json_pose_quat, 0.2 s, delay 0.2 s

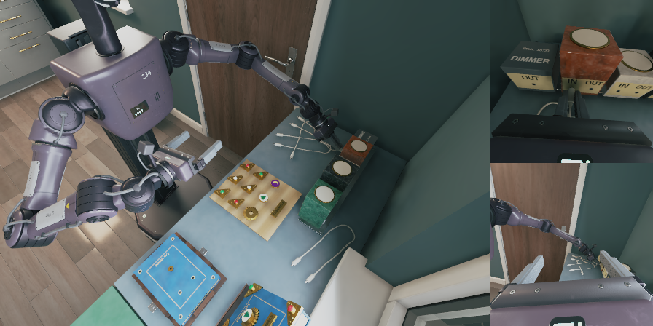R 440 -65 362, 0 100 -7, 97 2 26, 110. L 738 439 46, 82 -8 -56, -9 -100 0, 11. Base. Camera 774 -355 835, -33 50 -80, 83 56 0
{"right": {"position": [0.440, -0.065, 0.362], "rotation": [0.416, -0.445, -0.581, -0.540], "gripper": 0.110}, "left": {"position": [0.738, 0.439, 0.046], "rotation": [0.021, 0.883, -0.042, 0.466], "gripper": 0.011}, "base": [0.000, 0.000, 0.000]}

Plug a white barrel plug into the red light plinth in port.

{"right": {"position": [0.441, -0.065, 0.361], "rotation": [0.416, -0.445, -0.580, -0.540]}, "left": {"position": [0.753, 0.436, 0.050], "rotation": [0.022, 0.880, -0.042, 0.472], "gripper": 0.000}, "base": [0.000, 0.000, 0.001]}
